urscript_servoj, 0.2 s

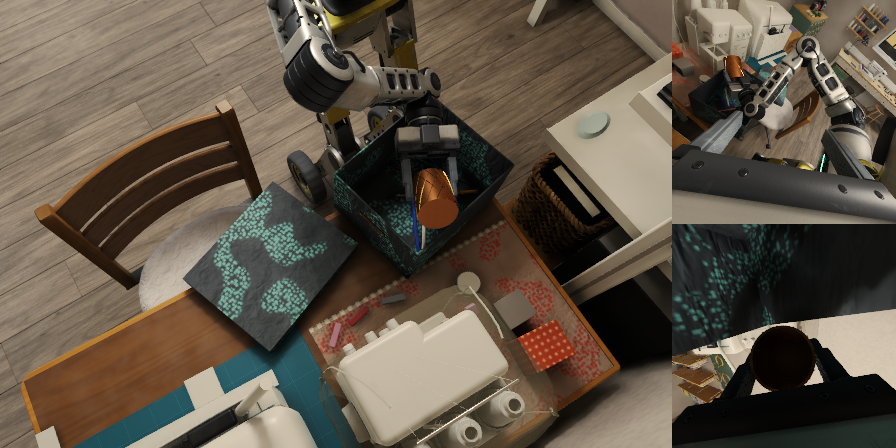R joints 103 22 -134 117 -159 109 -43, 513 -200 194, 86 -49 -14, 50 87 0, 68. L joints 80 34 -17 134 -70 89 45, 255 53 458, 16 -84 -51, -89 -35 29, 110. Torso joints 393. Camera 752 -566 1063, -30 20 -93, 54 84 0
servoj([1.7907, 0.3770, -2.3311, 2.0434, -2.7671, 1.9067, -0.7462]) # right
rq_move(97) # right
servoj([1.3909, 0.5939, -0.2886, 2.3353, -1.2238, 1.5472, 0.7918]) # left
rq_move(0) # left
set_torso([0.393])

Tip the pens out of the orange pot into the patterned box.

servoj([1.7911, 0.3774, -2.3311, 2.0443, -2.7674, 1.9078, -0.7464]) # right
rq_move(120) # right
